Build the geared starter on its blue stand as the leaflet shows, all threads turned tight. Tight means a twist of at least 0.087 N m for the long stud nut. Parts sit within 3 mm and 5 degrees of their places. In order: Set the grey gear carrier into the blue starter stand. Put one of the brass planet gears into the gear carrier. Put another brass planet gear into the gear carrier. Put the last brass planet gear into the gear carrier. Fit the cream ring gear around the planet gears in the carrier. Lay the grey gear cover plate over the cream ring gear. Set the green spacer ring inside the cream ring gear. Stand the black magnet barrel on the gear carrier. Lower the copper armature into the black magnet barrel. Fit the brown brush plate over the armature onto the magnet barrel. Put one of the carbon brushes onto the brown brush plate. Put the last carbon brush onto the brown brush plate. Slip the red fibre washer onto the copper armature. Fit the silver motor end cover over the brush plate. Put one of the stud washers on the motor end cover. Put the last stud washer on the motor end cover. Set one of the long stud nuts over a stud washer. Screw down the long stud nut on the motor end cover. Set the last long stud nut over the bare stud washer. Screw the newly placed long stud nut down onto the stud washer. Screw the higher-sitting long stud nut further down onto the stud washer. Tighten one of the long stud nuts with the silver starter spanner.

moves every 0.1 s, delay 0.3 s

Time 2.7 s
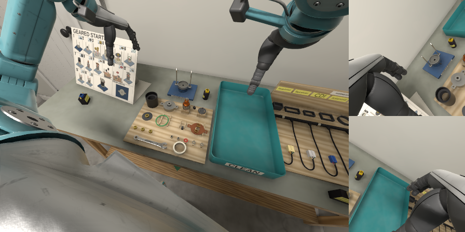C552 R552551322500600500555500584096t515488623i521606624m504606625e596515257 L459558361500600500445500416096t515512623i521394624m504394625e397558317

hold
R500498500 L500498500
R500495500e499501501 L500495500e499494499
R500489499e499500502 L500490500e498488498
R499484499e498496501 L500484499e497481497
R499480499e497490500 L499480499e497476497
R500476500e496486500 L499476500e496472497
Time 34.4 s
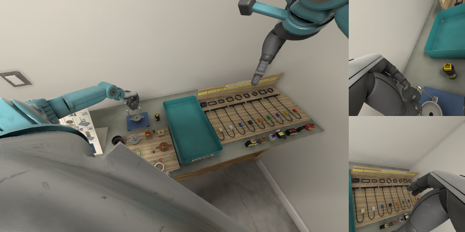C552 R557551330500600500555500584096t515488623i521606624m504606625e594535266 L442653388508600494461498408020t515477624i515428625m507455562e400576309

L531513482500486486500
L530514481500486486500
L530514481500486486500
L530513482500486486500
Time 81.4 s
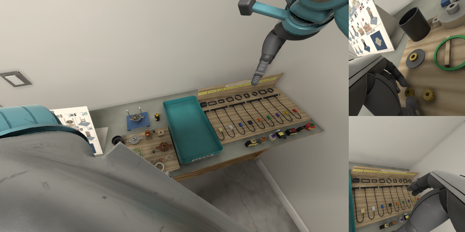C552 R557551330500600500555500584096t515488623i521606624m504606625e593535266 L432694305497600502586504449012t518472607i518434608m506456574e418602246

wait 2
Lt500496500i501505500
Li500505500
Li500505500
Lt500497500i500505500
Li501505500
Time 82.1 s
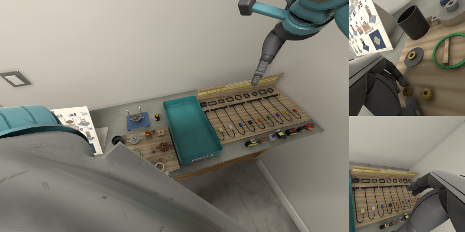C552 R557551330500600500555500584096t515488623i521606624m504606625e594535266 L432694305497600502586504449012t518472606i518434608m506456574e419602246

Lt500498500i501505500
Lt500501500i500501500
Lt500499499i500502498m500500498
Lt500498498m500500497
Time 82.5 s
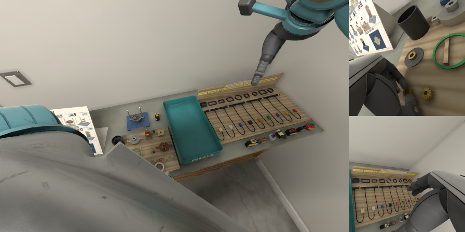C552 R557551330500600500555500584096t515488623i521606624m504606625e594535266 L432694305497600502586504449005t518468606i518440608m507456574e419602246

Lt501496498i501504498m500500497
Lt500497499m500500497
Lm500500497
Lm500500497
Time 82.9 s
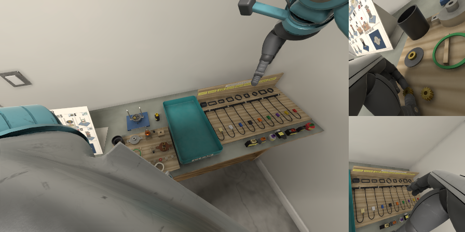C552 R557551330500600500555500584096t515488623i521606624m504606625e594535266 L432694305497600502586504449004t518468606i518441608m507456573e419602246

Lm500500497
L500495500
L500489502m500500497
L500481510500502500500
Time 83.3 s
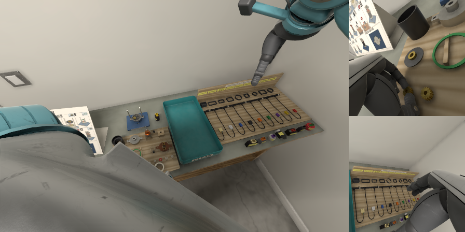C552 R557551330500600500555500584096t515488623i521606624m504606625e594535266 L432694305497600502586504449003t518467606i519441608m507456569e419602246

L500475521500505500500e486495509
L501475535499508500500e484497520
L502477545500510500500e487500528
L502478550500511500500e489501531
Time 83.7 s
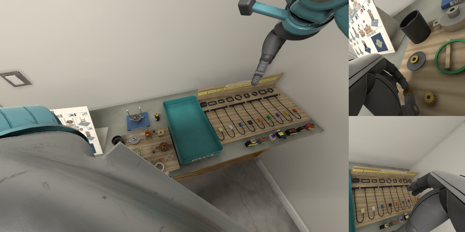C552 R557551330500600500555500584096t515488623i521606624m504606625e594535266 L432690306497600502585504448003t518467606i519441608m507456566e417601246

L502479551500512500500e490500533
L502479550500512500500e491498534
L502479550501511500500e492497535
L502479550501511500500e493496535
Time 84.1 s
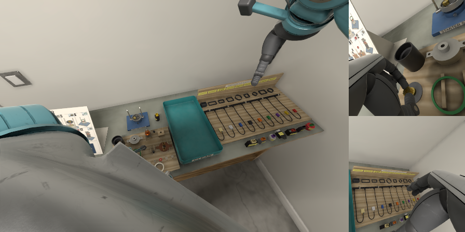C552 R557551330500600500555500584096t515488623i521606624m504606625e594535266 L433680323497600502578503437003t518467606i519441608m507456565e411601256

L502479550500511500500e494494536
L502478550500511500500e495493536
L502478550501511500500e496491536
L501479550501511500500
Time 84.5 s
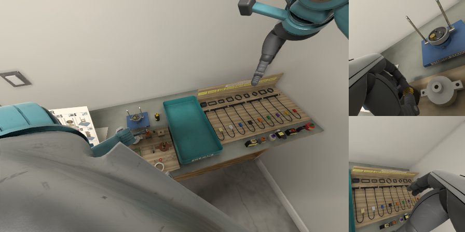C552 R557551330500600500555500584096t515488623i521606624m504606625e594535266 L434671344497600503566504425003t518467606i519441608m507456565e408599270

L502479550500511500500
L502479549500511500500
L502480549501511500500
L502488546501511500500
